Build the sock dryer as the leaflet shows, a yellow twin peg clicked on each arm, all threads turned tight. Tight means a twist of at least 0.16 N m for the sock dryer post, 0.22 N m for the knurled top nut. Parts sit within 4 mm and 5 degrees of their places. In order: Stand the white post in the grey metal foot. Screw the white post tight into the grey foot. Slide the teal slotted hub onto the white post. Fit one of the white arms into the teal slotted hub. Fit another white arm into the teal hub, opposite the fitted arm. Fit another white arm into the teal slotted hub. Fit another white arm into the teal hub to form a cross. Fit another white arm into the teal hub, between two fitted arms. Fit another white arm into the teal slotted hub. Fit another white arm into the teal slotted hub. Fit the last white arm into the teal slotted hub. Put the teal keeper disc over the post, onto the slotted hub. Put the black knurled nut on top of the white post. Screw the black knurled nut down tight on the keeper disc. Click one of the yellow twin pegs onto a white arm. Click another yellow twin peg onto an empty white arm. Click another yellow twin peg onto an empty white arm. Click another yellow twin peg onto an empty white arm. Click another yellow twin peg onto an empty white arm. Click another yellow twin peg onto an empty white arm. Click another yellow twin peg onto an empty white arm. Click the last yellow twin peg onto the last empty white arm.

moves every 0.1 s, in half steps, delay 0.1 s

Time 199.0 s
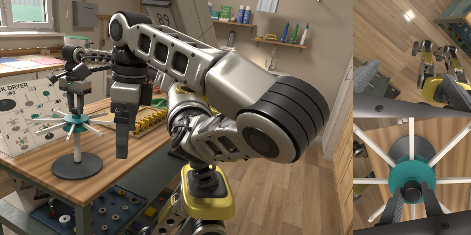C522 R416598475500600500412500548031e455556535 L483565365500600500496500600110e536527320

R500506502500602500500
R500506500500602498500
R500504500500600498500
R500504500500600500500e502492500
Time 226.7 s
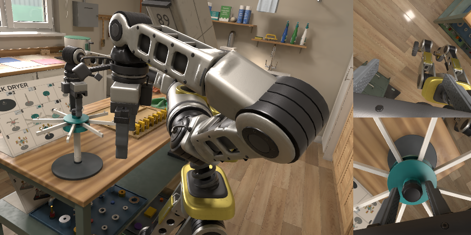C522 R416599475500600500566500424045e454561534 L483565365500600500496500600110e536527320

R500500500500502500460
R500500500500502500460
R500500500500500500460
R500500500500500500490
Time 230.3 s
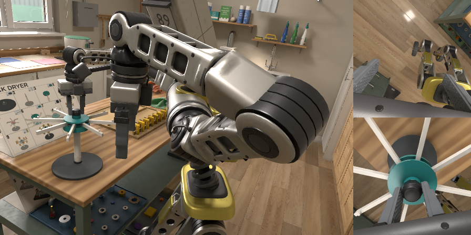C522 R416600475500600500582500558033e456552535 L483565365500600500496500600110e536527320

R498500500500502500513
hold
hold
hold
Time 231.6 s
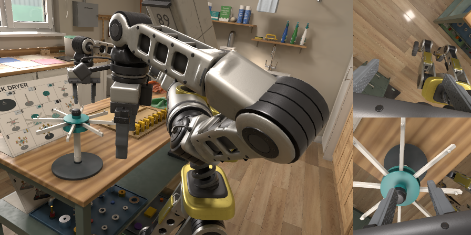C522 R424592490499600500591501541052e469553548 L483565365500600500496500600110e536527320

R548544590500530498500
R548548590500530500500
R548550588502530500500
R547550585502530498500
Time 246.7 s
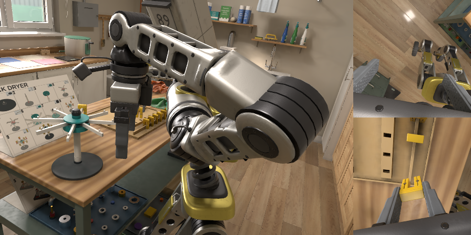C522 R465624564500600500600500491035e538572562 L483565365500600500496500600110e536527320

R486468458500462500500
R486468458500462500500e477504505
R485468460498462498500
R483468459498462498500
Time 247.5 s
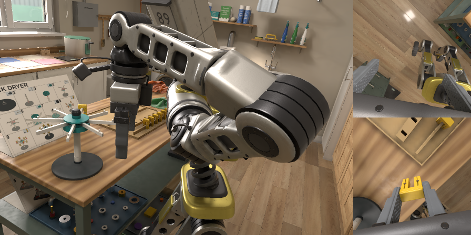C522 R459610546499600500588500547035e527570565 L483565365500600500496500600110e536527320

R484468457500462500500
R486470458498462500500
R484472455498462500500
R482474455500462500500
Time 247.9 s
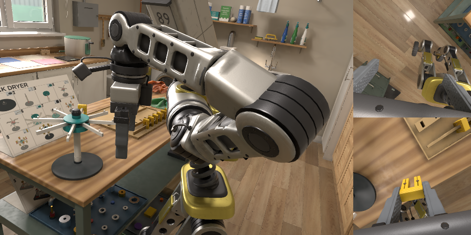C522 R455602535500600500569500573035e516567566 L483565365500600500496500600110e536527320

R484476453500462500500
R484478453500462500500
R482478453500462500500
R482480453500462500500
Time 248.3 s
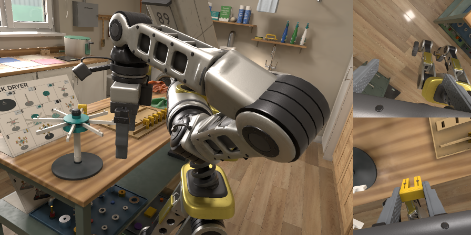C522 R451597525500600501545500589035e505564565 L483565365500600500496500600110e536527320

R482480453500462500500
R483482451498462500500
R483484449498462500500
R483486449500462500500
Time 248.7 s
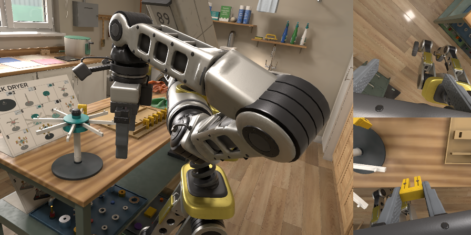C522 R448593515500600500518500598035e494561563 L483565365500600500496500600110e536527320

R483488449500462500500
R481490449500462500500
R481492449498462500500
R483494449498462500500e457484476
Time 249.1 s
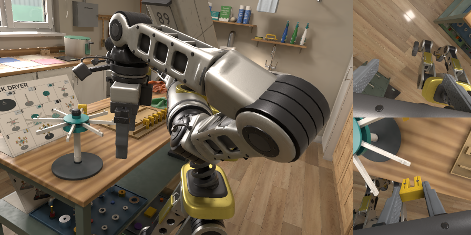C522 R444590504500600501488499599035e482558558 L483565365500600500496500600110e536527320

R483494449500462500500
R481494449500462502500
R481498449500462500500
R481500449500462500500
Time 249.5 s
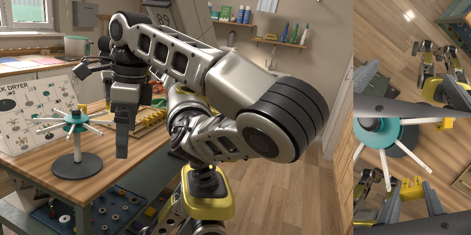C522 R440589493500600500461500592035e472555551 L483565365500600500496500600110e536527320

R481500449500462500500
R481500449500462502500
R483500449498462502500
R483500447498462500500
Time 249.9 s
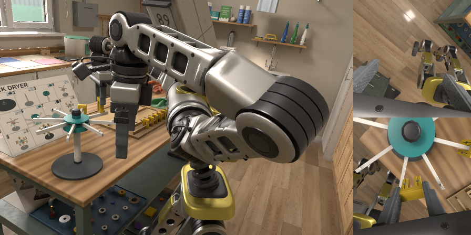C522 R436589483500600501439499579035e465554545 L483565365500600500496500600110e536527320

R481500447500462500500
R481500449500462500500e466488455
R481500449500462500500e473482460
R483500449500462500500e478476458
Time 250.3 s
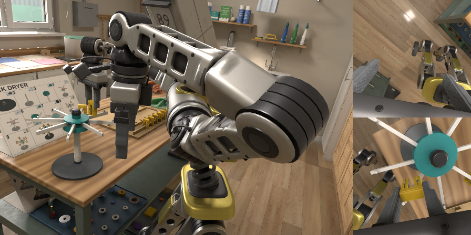C522 R431589470500600500417500555035e456552534 L482565365500600500496500600110e536527320

R481500449500462500500e476484456
R481498449500462502500e476492456
R481500447498462502500
R481502447498462500500
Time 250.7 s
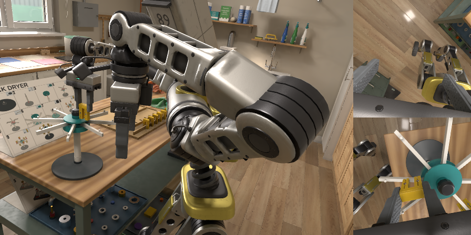C522 R428589460500600501405500533035e452549526 L483565365500600500496500600110e536527320

R483502449500462500500
R483506449500462500500
R483508451500462500500
R484516457500466500500
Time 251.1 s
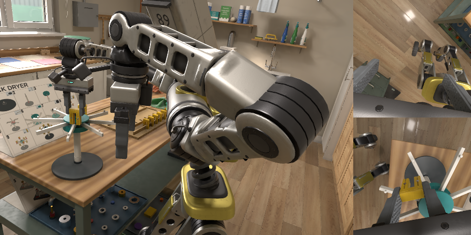C522 R423590448500600500400500501035e446550513 L483565365500600500496500600110e536527320

R488520468500472502500
R494514483498482502500
R499504494
R500500500500500500500
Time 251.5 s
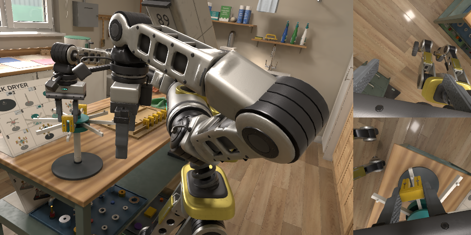C522 R421593442500600500401500483035e444552509 L482565365500600500496500600110e536527320

hold
R500504500
R500522500
R500546498
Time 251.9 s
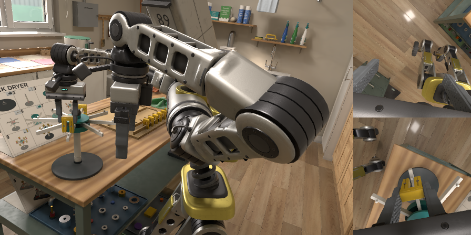C522 R421594442500600500401500483035e444552509 L483565365500600500496500600110e536527320

R500554498
R500552500
R500540502
R500528500
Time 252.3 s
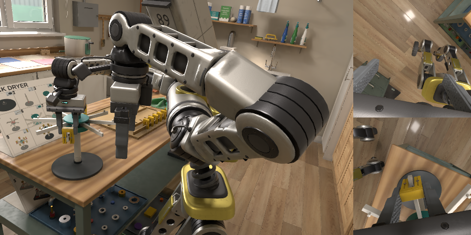C522 R421605442500600500401500483035e443558510 L483565365500600500496500600110e536527320

R500520500
R500520500
R500520500
hold
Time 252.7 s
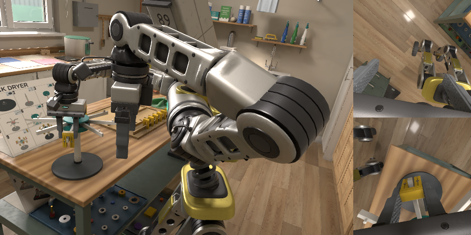C522 R421608442499600500401499483035e443559510 L483565365500600500496500600110e536527320

hold
R500500500
R500492500
R500488500
R500486500
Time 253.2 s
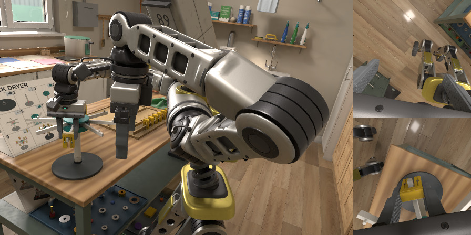C522 R421608442500600500401500483035e443559510 L482565365500600500496500600110e536527320

hold
hold
hold
R500504498
R500508498500500500513
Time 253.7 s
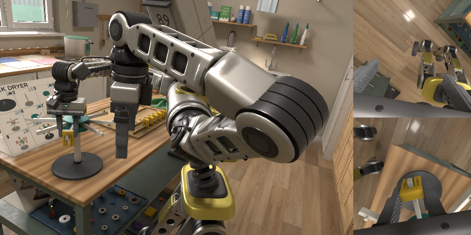C522 R421606442500600500401500483035e443558510 L482565365500600500496500600110e536527320

R502508498
hold
hold
hold
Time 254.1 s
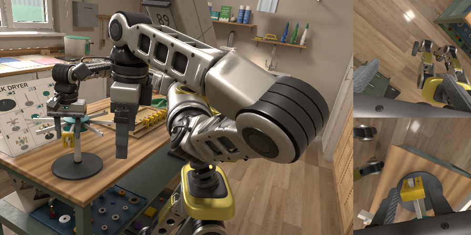C522 R422607442500600500401500483048e443559510 L483565365500600500496500600110e536527320

hold
hold
hold
R500500502
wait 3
R500476500
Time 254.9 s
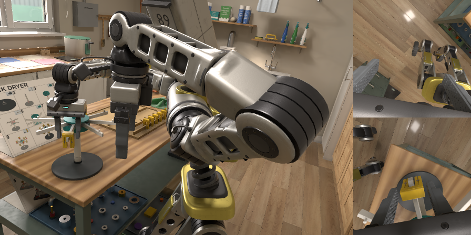C522 R421607442500600500401500483048e443559510 L483565365500600500496500600110e536527320

R501450504500502500504
R512438532500506500500
R523444564500510500500
R532464587500512500500e535484584
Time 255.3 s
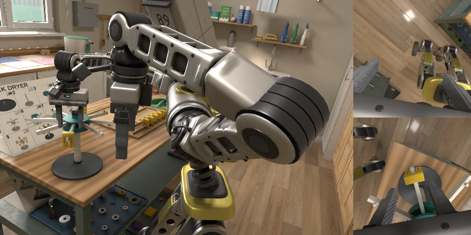C522 R423597447500600500401500486052e445555512 L483565365500600500496500600110e536527320

R537484600500512500500e545494595
R540496606500514498500e555504599
R540500606500514498500
R540504606500512498500
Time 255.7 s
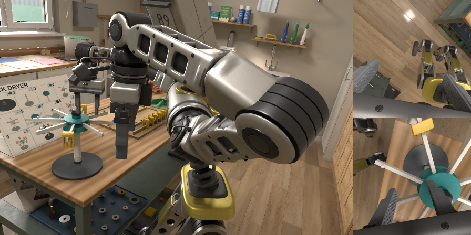C522 R431594468499600500400499496052e454553532 L483565365500600500496500600110e536527320

R540508606500512498500
R540512606500512498500
R540516605502514498500
R538522604502514500500
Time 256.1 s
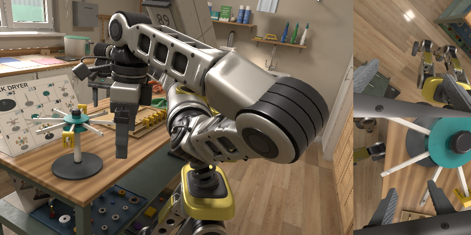C522 R441596494500600500400500507052e476559554 L483565365500600500496500600110e536527320

R538524604500512500500
R538528602500512500500
R537532600502512498500
R537538600502514498500
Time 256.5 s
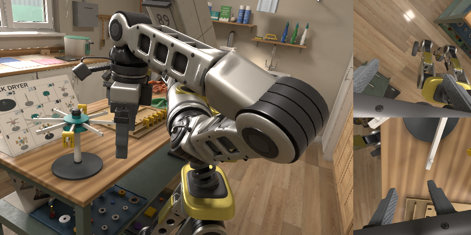C522 R448601513499600500401499515052e494564563 L483565365500600500496500600110e536527320

R537542598500514500500
R535544596500512500500
R535546596502512500500e591514497 Le500500498
R535546596502514500500
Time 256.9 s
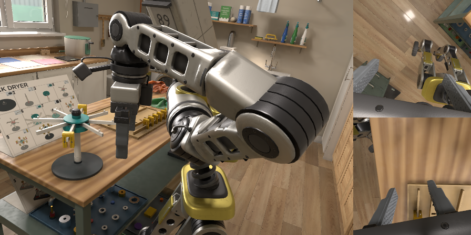C522 R457612537500600500403500526052e522568565 L483565365500600500496500600110e536527320

R535546596500514500500
R535546596500512500500
R535546596502512500500e553504485
R535546596502514500500e544506486
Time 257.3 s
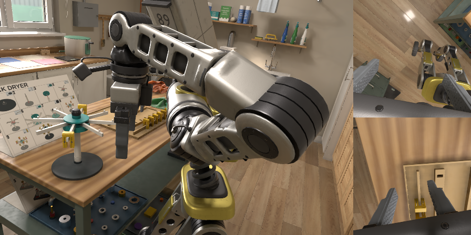C522 R465622558500600500406500535052e537569563 L483565365500600500496500600110e536527320

R535546596500514500500e530502490
R533550594500512500500e519498493
R532552587502512500500e515502494
R523546566502510500500e502506498
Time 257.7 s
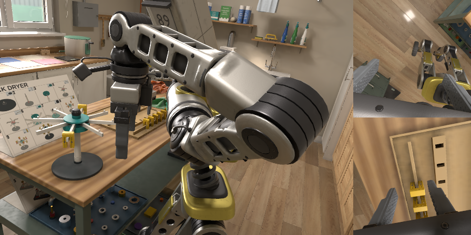C522 R471631576500600499410500543052e541570561 L483565365500600500496500600110e536527320

R515538540502506500500e500502500
R506522517
R501508504500502500500
hold
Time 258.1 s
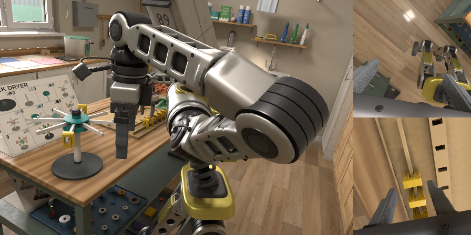C522 R474638583500600500412500547052e542570561 L483565365500600500496500600110e536527320

hold
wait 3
R498498498
hold
hold
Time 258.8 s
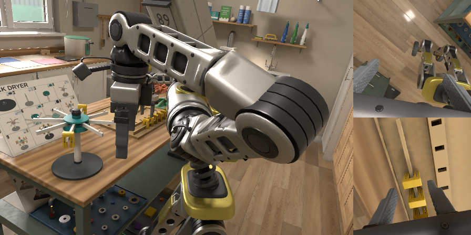C522 R474638583500600500412500547052e542570561 L483565365500600500496500600110e536527320

hold
R500524500
R500544500
R500548500
R500540500
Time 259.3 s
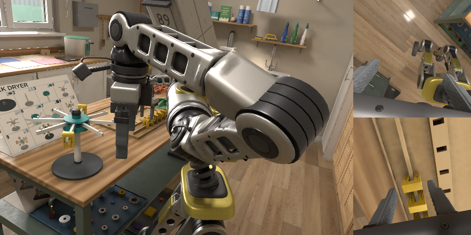C522 R474643583500600500412500547052e540570561 L483565365500600500496500600110e536527320

R500522500
R500506500
hold
hold
hold
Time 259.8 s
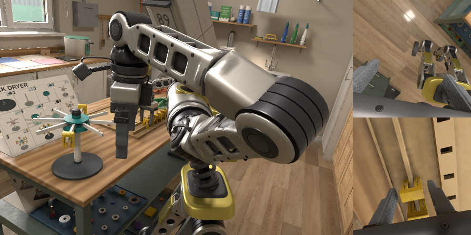C522 R474648583500600500412500547052e539570562 L483565365500600500496500600110e536527320

R500500500500500500460
R500500500500500500460
R500500500500500500460
R500500500500500500490
R500500500500500500490
R500500500500500500490
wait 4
R500476500e508504497
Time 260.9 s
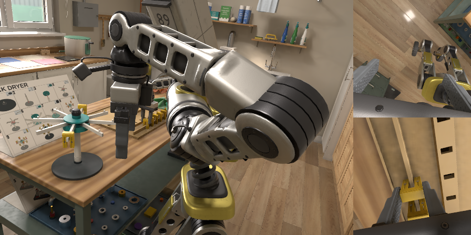C522 R474648583500600500412500547035e539570562 L483565365500600500496500600110e536527320

R500450498e517502494
R497426490500506500500e517498494
R493416475500512500500e513496496
R487422448500518500500e506500497
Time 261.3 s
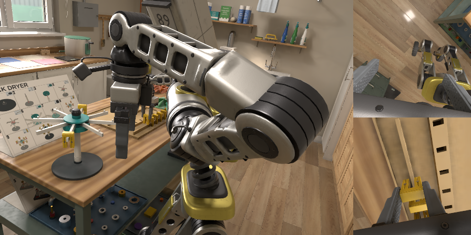C522 R474638582500600500412500548035e542570561 L483565365500600500496500600110e536527320

R482436423500522498500
R478448410500524498500
R477456404498524500500
R477458404498524500500e477506509
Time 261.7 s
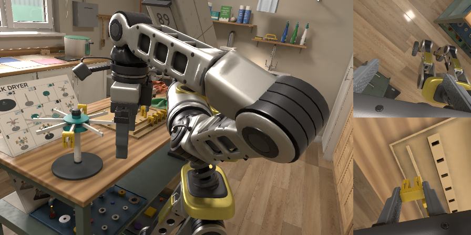C522 R470624568500600501421499561035e542569561 L483565365500600500496500600110e536527320

R477458404498524500500
R475458402498524500500
R475458402498526500500
R477458402500526500500
